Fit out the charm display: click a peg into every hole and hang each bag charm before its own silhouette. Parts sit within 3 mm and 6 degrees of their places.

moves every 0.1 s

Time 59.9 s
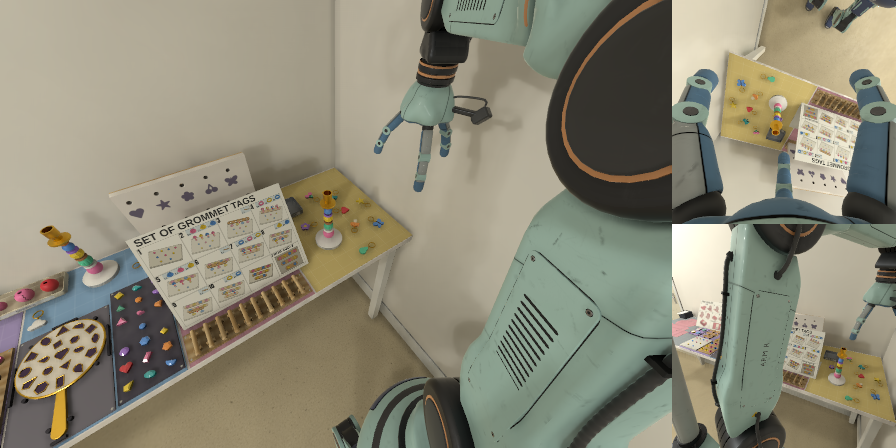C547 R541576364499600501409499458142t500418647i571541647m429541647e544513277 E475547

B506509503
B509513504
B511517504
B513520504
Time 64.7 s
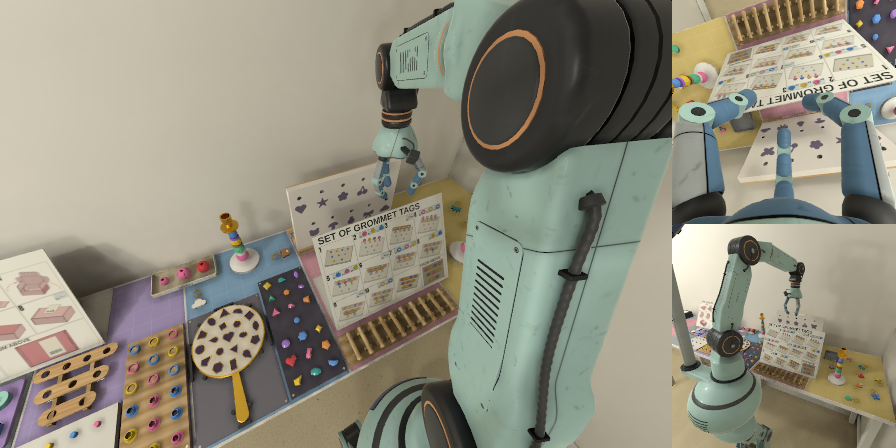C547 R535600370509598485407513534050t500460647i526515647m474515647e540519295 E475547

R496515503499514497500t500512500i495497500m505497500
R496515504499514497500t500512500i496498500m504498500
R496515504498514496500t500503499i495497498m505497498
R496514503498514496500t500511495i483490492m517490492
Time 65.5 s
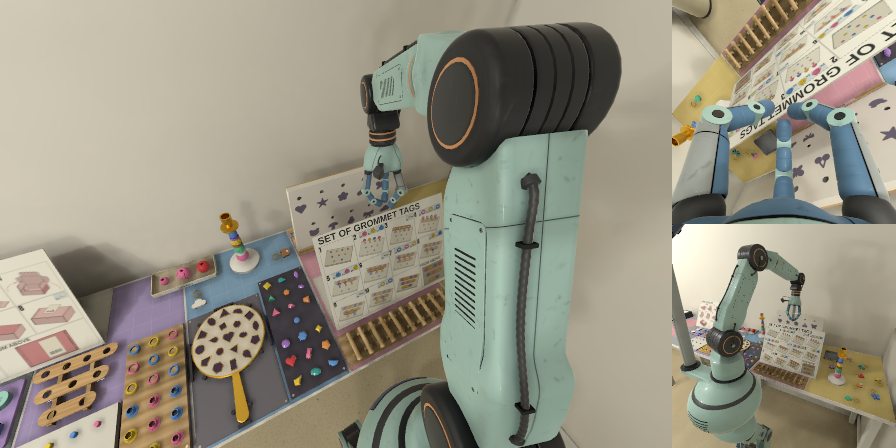C547 R532613373512596476431525568019t500478645i514508644m486508644e538525306 E475547

R498514501499514495500t500496502i510505504m491506504
R498513501499514495500t500499501m495503502
R499513500499514495500
R499512499499513495500
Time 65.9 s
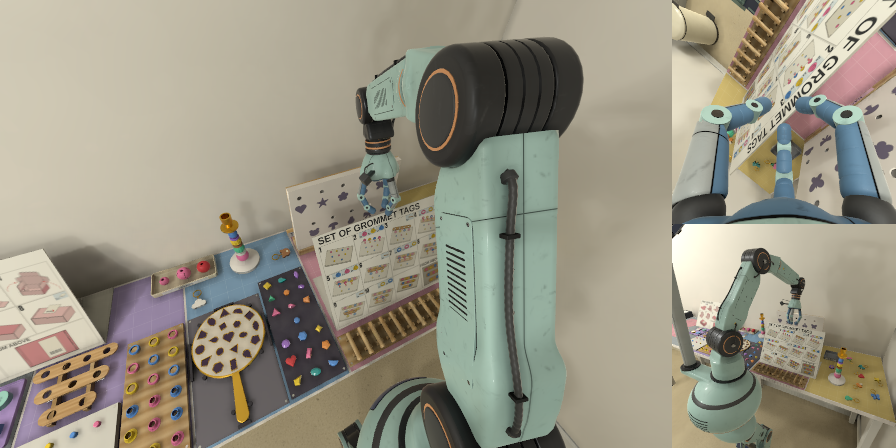C547 R531619373514595472450531581031t500476647i521511646m480512646e537528310 E475547

R500511499499511496500
R500509499499509497500m499500500
R500505499499505498500
hold
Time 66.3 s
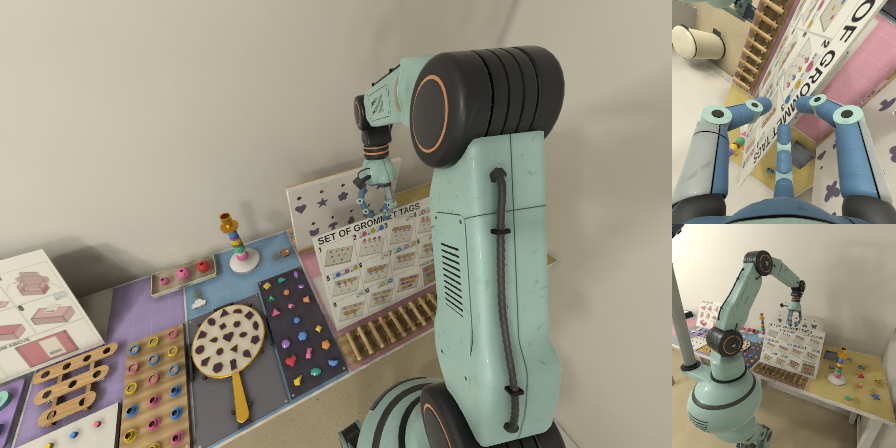C547 R531622372515594469460534585031t500476647i521511646m480512646e536530313 E475547

Ri500501500
R501500500500500500500
R501501500t500505500i496499500m504498500
R501505500t500503499i496498499m503498499
R502510501t500507498i491496497m508495497
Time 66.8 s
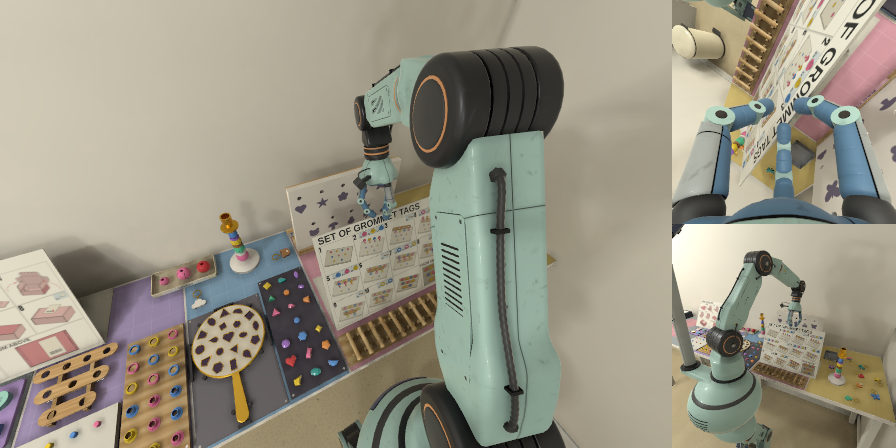C547 R532622373515594469460534585025t500479646i518509646m482510645e536530313 E475547

R503517500t500510496i487493494m513493494
R504523499i488495495m512494496
R504523500t500506497i493499498
R503519502t500502500i500506503m500505504
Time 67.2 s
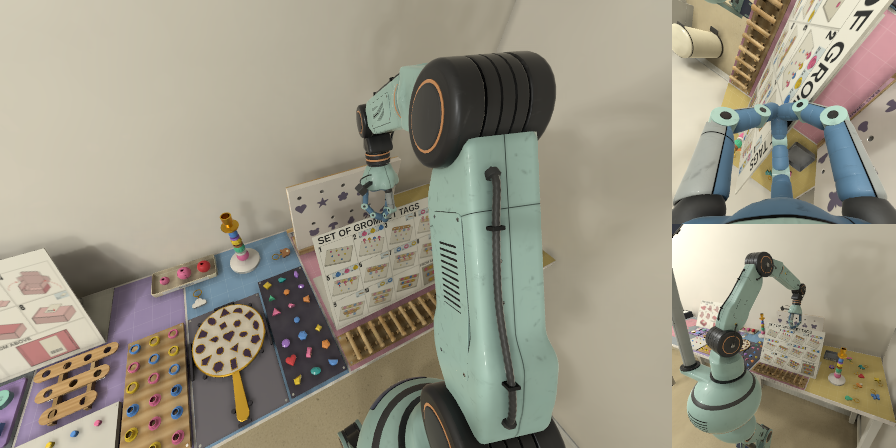C547 R533627374514594470460533586003t500486643i507496638m494497638e536531316 E475547

R502518501499499500500t500497502i506511506m493510507
hold
Rt500500501i505512507m494512507
Ri504512507
Rt500505498i500509504m498509505
Rt500509496i495506501m503506502
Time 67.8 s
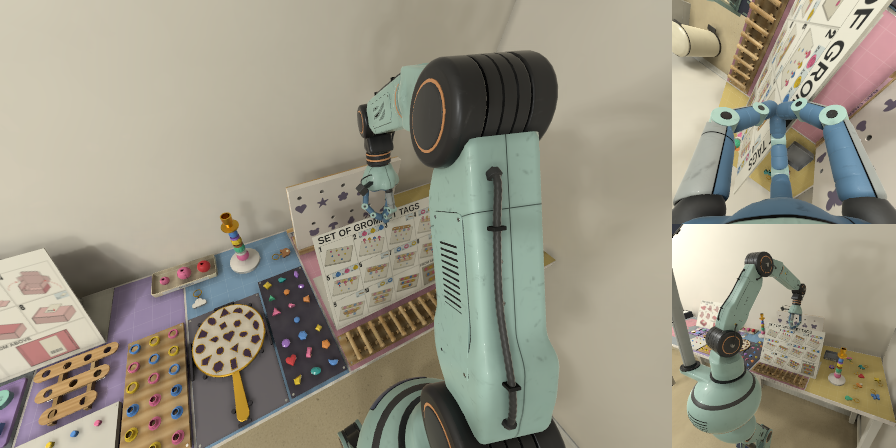C547 R533627374514595471459532585005t500485645i508495639m494495638e536531315 E475547

Rt500503499i501510505m497510506
Rt500501500i503512506m495511507
hold
hold
Rt500503499i502511505
hold
hold
hold
hold
Rm496511506
hold
hold
hold
hold
hold
hold
hold
hold
hold
hold
hold
hold
hold
hold
hold
hold
hold
hold
hold
hold
hold
hold
hold
hold
hold
hold
hold
hold
hold
hold
hold
Ri502511505
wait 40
R501507500
R500497502
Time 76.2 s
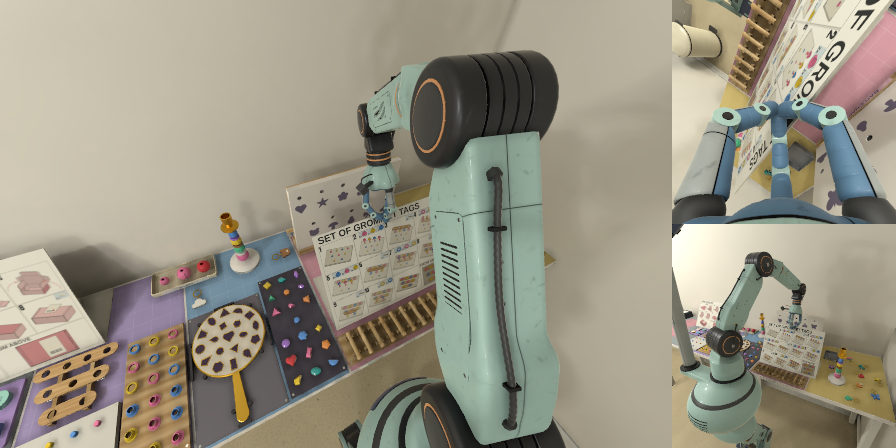C547 R533626373514594470459533585003t500486646i508498642m494498641e536531315 E475547

R498489505
R497485506t500495501i509510505m489510505
R497490507i510509504m489509504
R498496509t500492501i509506502m490506502
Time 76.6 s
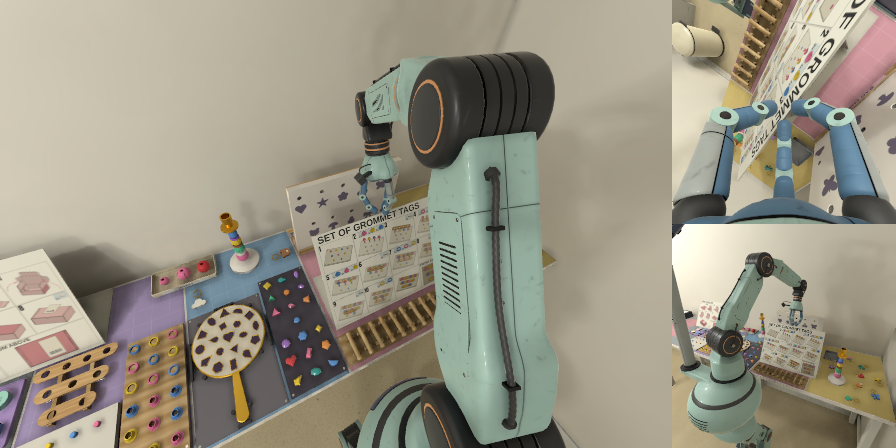C547 R532621376515594469459534585021t500482646i516510647m484510647e536531315 E475547

R499501510m495502500
R499503508500501500500t500495500i503501499m497501499
R500503505
hold
